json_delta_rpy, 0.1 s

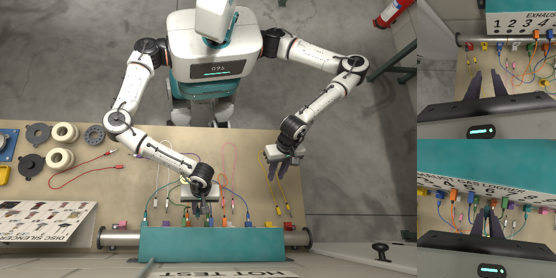R 619 -140 220, 35 -6 -93, -17 -99 0, 15. L 546 171 281, 43 -1 -90, -2 -100 0, 29. Base. Camera 657 -198 1214, -30 14 -94, 17 98 9

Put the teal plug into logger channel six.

{"right": {"position": {"x": 7.9, "y": -1.2, "z": -0.1}, "rotation": {"roll": 0.3, "pitch": -0.4, "yaw": -0.5}, "grip": 0.00}}
